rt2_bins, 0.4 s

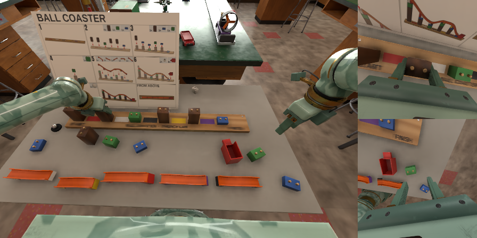R 397 -340 955, -1 -1 -100, 42 -91 0, 50. L 542 361 835, 37 0 -93, -1 -100 0, 50. Base. Head 1 54. Camera 157 2 1320, 59 1 -81, 2 -100 0

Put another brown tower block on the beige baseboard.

0 128 128 128 128 128 128 140 127 128 127 128 128 128 108 128 128 128 128 128
